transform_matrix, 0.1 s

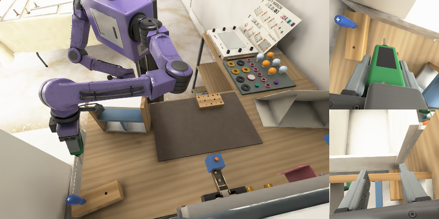R 338 99 113, 99 13 -4, -2 -16 -99, 50. L 579 340 302, 32 -4 -95, -51 -85 -13, 46. Base. Camera 538 715 799, -42 -37 -83, -64 77 -2
right matrix: 0.134 -0.016 0.991 0.338 -0.978 -0.162 0.129 0.099 0.159 -0.987 -0.037 0.113; gripper: 0.050
left matrix: 0.803 -0.506 0.315 0.579 -0.521 -0.853 -0.043 0.340 0.291 -0.129 -0.948 0.302; gripper: 0.046
base: 0.000 0.000 0.000

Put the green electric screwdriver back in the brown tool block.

right matrix: 0.133 -0.015 0.991 0.337 -0.978 -0.163 0.129 0.100 0.159 -0.987 -0.036 0.113
left matrix: 0.801 -0.505 0.321 0.577 -0.520 -0.853 -0.045 0.343 0.296 -0.131 -0.946 0.304; gripper: 0.036
base: 0.000 0.000 -0.040
